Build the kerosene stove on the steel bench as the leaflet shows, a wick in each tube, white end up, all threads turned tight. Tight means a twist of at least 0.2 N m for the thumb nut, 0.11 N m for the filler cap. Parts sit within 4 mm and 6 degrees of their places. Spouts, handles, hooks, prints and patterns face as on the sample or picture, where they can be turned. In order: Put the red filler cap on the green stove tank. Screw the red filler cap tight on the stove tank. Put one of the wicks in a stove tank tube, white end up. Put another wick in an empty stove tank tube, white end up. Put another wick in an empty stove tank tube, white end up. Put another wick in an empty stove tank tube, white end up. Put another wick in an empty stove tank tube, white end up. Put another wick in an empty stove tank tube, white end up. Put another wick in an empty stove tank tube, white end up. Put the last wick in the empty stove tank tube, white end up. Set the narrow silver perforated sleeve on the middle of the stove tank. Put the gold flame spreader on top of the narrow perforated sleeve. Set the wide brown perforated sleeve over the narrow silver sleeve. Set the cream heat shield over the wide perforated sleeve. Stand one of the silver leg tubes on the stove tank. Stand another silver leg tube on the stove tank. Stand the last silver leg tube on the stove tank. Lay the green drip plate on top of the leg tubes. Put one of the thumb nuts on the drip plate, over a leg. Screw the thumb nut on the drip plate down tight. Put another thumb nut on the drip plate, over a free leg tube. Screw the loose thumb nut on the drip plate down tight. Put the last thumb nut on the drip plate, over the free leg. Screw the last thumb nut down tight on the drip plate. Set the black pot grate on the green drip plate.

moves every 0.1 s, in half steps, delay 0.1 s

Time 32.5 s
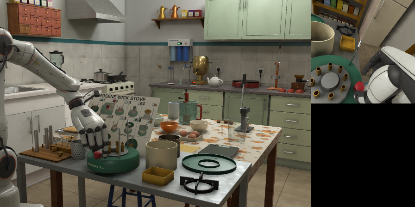C508 R446593568513599511562500421035t520526677i521603678m509562605r486557594l470555585e379490495

R533498485t503506500
R527498479t502508499
R518500491t500510499
R507500512t498509499
R493500522496490502500
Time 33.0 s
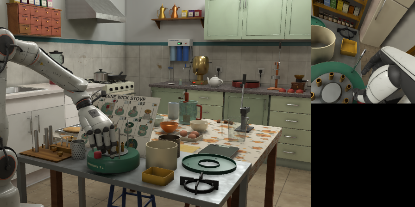C508 R452593567513599511561500421027t523534676i521603678m509562605r486557594l470555585e380490496

R483498521492478504500t498498500
R479498519492474506500t499496500
R477498517492474508500
R476500507492474508500t499497500
R476502497492474508500t499499500
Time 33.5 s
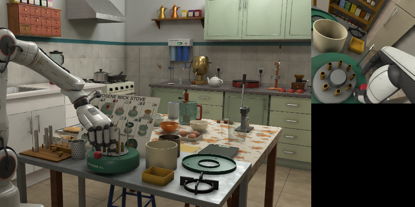C508 R446593571505600505577499437030t522531676i521603678m509562605r486557594l470555585e379490495

R478504493492476508500
R480506493492476506500
R486502497
R494500498498496502500
hold
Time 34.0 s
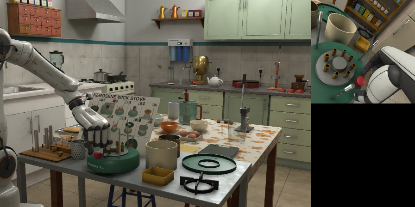C508 R441594570500600500586500450030t521531676i521603678m509562605r486557594l470555585e377490492

hold
Rt500502500i500498500
R502500498t500504500i500496500
Rt500504500
Rt500504500i500496500
Rt500503500i500496500
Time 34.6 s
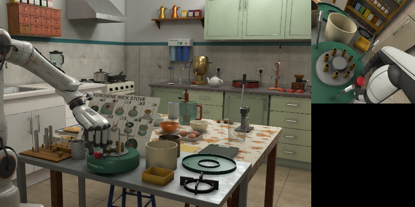C508 R441595570500600500586500450025t521535676i522600678m509562605r486557594l470555585e378490492

Rt500503500i500496500
Rt500503500i500496500
Rt500503500i500496500
Rt500503500i500496500
Rt500503500i500495500
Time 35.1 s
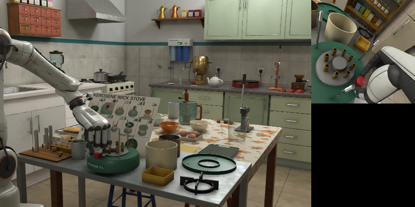C508 R441595570500600500586500450017t521539676i522594678m509562605r486557594l470555585e378490492

Rt500504500i500495500
Rt500504500i500495500
Rt500503499i500496499
Rt501512497i502487496m500500496r500500497l500501497
Rt502521494i503479493r500500496l501500496
Rt502524493i503477492m500500495r500500496l501501496
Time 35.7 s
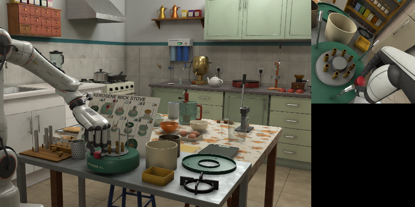C508 R442595570500600500586500450012t522542676i522589678m509562603r486557592l470556583e378490492

Rt502525493i504476492m500500495r500500496l501501496
Ri504476492r500500496
Rm500500496r500501496l500501497
Rm500500496r500501496l500501497
hold
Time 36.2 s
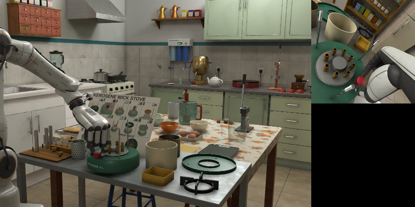C508 R441595570500600500586500450011t521543676i522589678m509562597r486557586l470557578e378490492

Rm500500496r499501496l500501497
Rm500500496l500501497
hold
R500500500500510500500m500501497r500502498l500501498
R500498500500520500500
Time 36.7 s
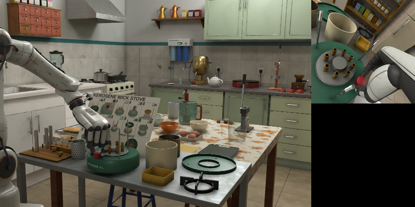C508 R441595570500600500586500449011t521543676i522589678m509562591r486559581l469559573e378490493

R500498500500524500500
R500500498500524500500
R500498498500526500500
R500498498500526500500
R500500498500524500500
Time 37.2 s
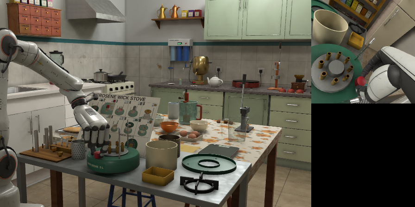C508 R442595570500600500572500431011t519543676i522589678m509563589r486560580l469560572e380491499

R500498498500524502500t506524492m500501500r499501499
R500498498500526502500
R500498498500526500500t508524492i503477492
R498498498500524500500
R498498498500524500500
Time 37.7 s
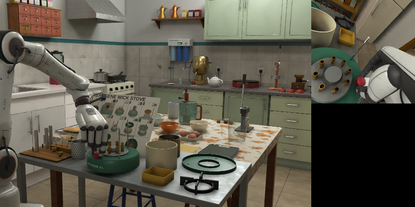C508 R442595570501600500555500416012t518543676i522588678m509564589r485561579l469560572e383492505

R500498498500526502500
R500498498500524502500
R500498498500518500500
R498498498500512500500t510525492
R498498498500510502500
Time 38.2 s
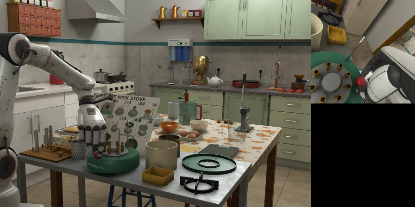C508 R442595570501600500537500407012t517543676i522588678m509564589r485561579l469560572e386493510

R500498498500500500500
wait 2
Rt512525493i503478493
hold
Rt511523493i502480493
R500500498t505510498i501491498
Rt499500500i500501500
Rt500499500
R500496500t501499500i500502500
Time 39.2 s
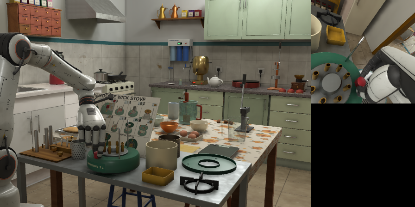C508 R442595570501600500537500407013t517542676i523588678m509564589r485561579l469560572e385493509

R500478500t501499500i500502500
R500454498t501497500i500503500
R498426498t502491500i499509500m500497505r500498506l501498505
R496404500t503491500i499510500m500497510r500498505l500498504
R490396510500496500500t503494500m500498511r500498510l501497508
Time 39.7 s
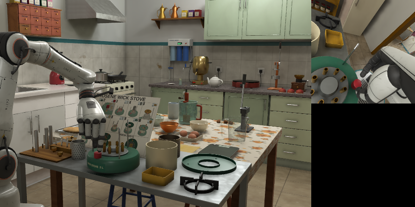C508 R441583570501600500537500407024t518534676i522597678m509562592r485559583l469558575e384492505

R483404521500488500500m499500509l500500505
R477426527498478500500m499501506r500500505l500501504
R475450529498470500500m500500503r500500503l501500502
R475468531500464500500m500501502r500500503l501500502
R475476533500462500500l501499502
